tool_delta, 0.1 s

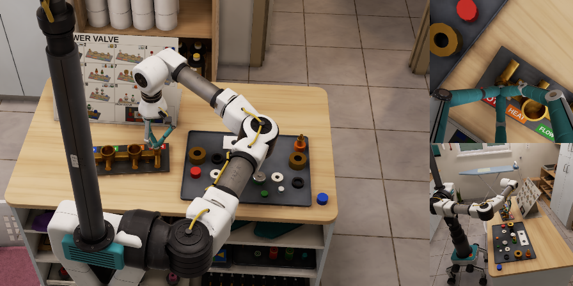R -174 1420 1305, 0 100 1, -99 0 -13, 0, tips 0 -8 198, 5 1 197, -5 2 197. Base. Camera 1495, 1 74 68, 100 -1 0

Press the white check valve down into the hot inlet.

R500500508500501500500t500505499i494498499m506497499 B500500500
